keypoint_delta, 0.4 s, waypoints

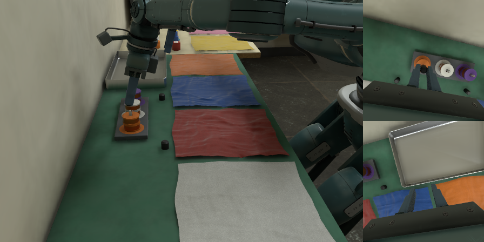R -50 336 1217, -25 97 -1, -5 0 100, 40. L -128 353 833, -26 97 -2, -5 1 100, 17. Base. Camera 449, -1 45 89, 100 1 0

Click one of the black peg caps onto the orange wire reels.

L500509500501500483500500517 B500500500
